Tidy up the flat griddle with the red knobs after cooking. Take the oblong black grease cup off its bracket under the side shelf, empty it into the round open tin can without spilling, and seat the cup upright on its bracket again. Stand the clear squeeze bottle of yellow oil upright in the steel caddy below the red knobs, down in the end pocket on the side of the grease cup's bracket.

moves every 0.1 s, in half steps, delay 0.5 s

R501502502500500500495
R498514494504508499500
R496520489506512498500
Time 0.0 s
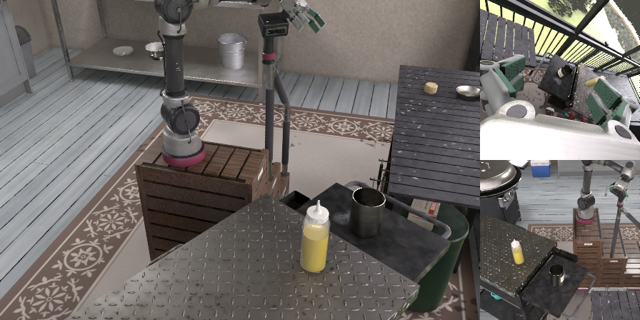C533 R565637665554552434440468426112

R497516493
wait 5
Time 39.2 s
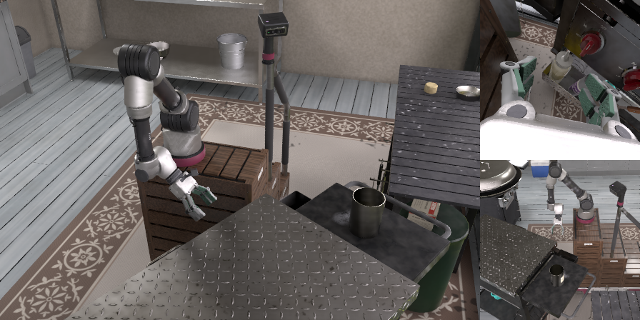C533 R468775589568568472463499407087

R503502501
hold
R503502501
hold
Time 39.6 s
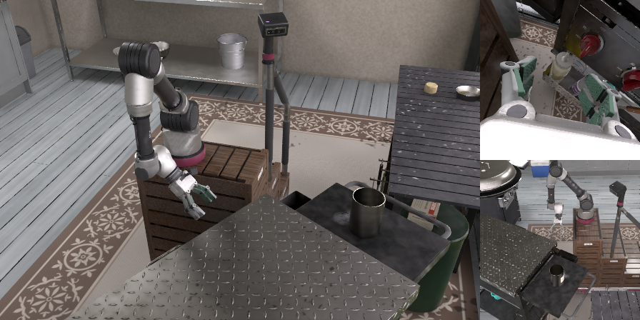C533 R468775589568568473463500407087

hold
hold
hold
hold
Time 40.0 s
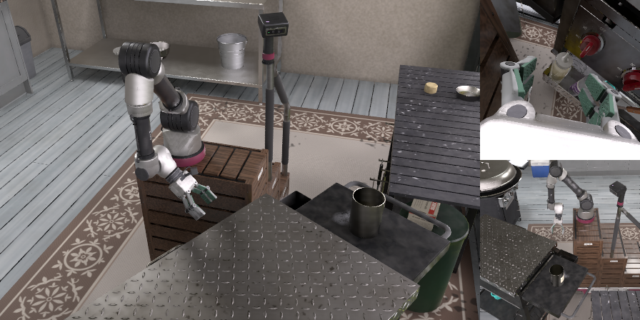C533 R468775589568568473463500407087

hold
hold
hold
hold
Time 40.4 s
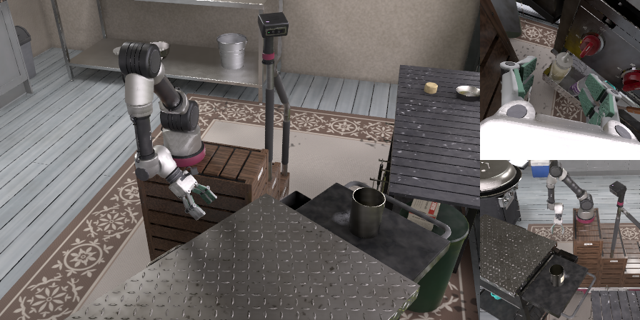C533 R468775589568568473463500407087

hold
hold
hold
hold
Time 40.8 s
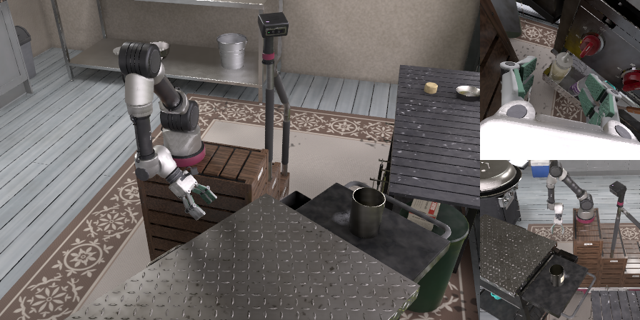C533 R468775589568568473463500407087

hold
hold
hold
hold
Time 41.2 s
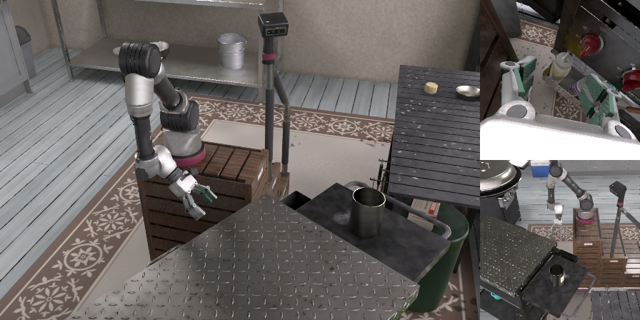C533 R468775589568568473463500407087

hold
hold
hold
hold
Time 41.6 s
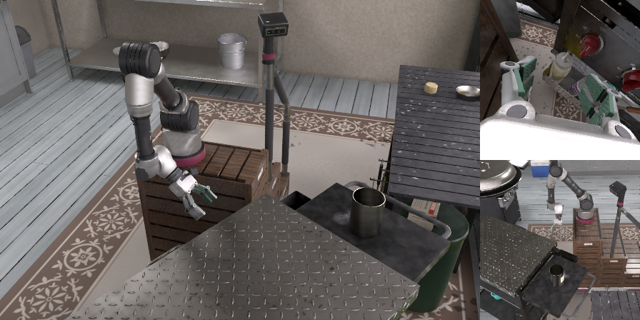C533 R468775589568568473463500407087

done
